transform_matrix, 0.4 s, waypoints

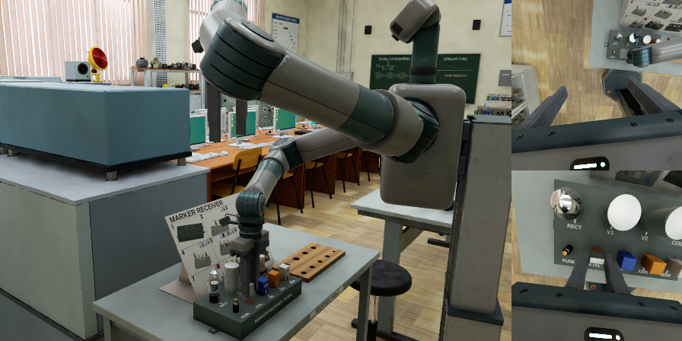R 471 119 99, 0 0 -100, -23 -97 0, 31. L 454 300 579, 0 0 -100, 0 -100 0, 128. Base. Camera 28 1200 709, 36 -91 -21, -93 -37 2
right matrix: 0.973 -0.231 -0.004 0.471 -0.231 -0.973 0.000 0.119 -0.004 0.000 -1.000 0.099; gripper: 0.031
left matrix: 1.000 0.000 -0.002 0.454 0.000 -1.000 0.000 0.300 -0.002 0.000 -1.000 0.579; gripper: 0.128
base: 0.000 0.000 0.000

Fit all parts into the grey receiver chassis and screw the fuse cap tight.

right matrix: 0.973 -0.230 -0.002 0.470 -0.230 -0.973 -0.001 0.119 -0.001 0.001 -1.000 0.073; gripper: 0.018
left matrix: 1.000 0.000 -0.001 0.454 0.000 -1.000 0.000 0.301 -0.001 0.000 -1.000 0.579
